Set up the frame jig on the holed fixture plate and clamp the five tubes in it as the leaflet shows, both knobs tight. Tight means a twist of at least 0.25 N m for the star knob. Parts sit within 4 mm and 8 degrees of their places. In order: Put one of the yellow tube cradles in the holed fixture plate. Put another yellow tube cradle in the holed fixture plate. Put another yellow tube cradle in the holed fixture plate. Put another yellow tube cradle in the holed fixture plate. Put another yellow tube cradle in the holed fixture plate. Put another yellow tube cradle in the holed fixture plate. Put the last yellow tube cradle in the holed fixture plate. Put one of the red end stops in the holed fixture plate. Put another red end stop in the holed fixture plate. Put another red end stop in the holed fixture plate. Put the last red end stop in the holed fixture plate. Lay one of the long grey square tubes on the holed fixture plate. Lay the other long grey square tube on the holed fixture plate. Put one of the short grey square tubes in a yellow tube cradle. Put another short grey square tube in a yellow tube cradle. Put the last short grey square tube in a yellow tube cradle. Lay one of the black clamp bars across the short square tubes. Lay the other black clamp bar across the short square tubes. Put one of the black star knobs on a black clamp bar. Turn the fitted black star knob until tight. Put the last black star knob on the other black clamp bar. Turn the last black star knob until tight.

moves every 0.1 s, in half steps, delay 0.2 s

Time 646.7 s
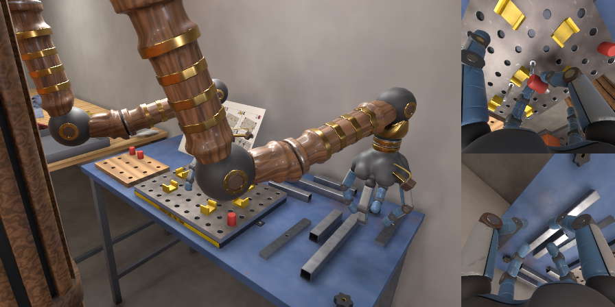C523 R592608416500600500426500567059t500460679i539500679m500540679r460500679e498559376 L489617484500600500572500431022t500520678i616500677m500478679r385500677e391563451

L498516501
L499514502
L499510502
L499506504t500491495m502515492
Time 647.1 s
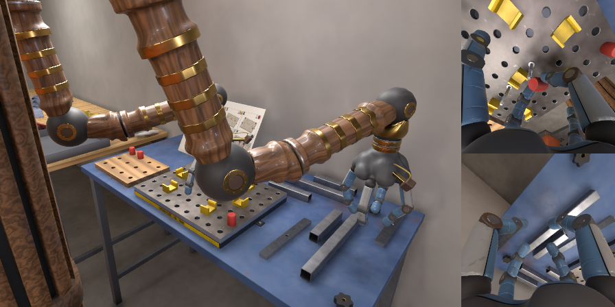C523 R592608416500600500426500567059t500460679i539500679m500540679r460500679e498559376 L489621484499600500572500431022t500520678i616500677m499478679r385500677e391563451

L501504504
L501502502
L499498498
L503492487
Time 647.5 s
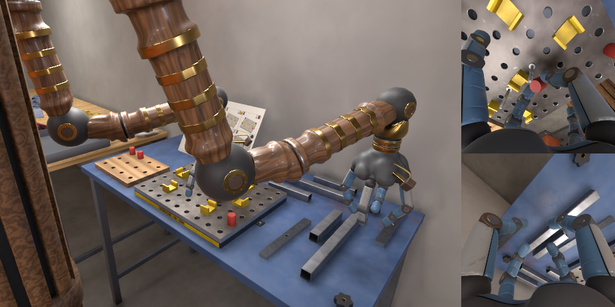C523 R592608416500600500426500567059t500460679i539500679m500540679r460500679e498559376 L489622485500600500572500431022t500520678i616500677m499478679r385500677e391563451

L510486475
L530478463
L549474458
L563476465
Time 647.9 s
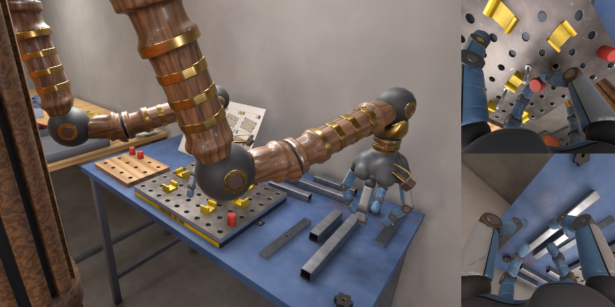C523 R592608416500600500426500567059t500460679i539500679m500540679r460500679e498559376 L493620480500600500572500431022t500520678i616500677m501478679r385500677e394563450

L569482478
L575488495e579476488
L576494507
L574496514
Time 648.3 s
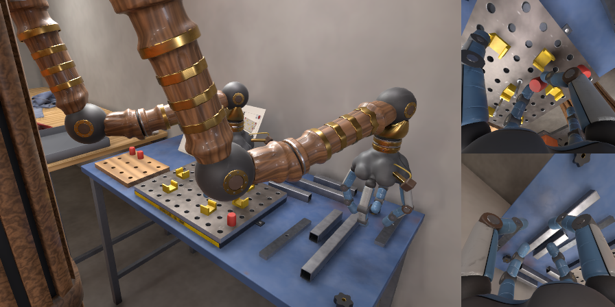C523 R592608416500600500426500567059t500460679i539500679m500540679r460500679e498559376 L506617475499600500572501431022t500520678i616500677m501478679r385500677e404560449

L573498520
L574502522
L571506521
L560518517
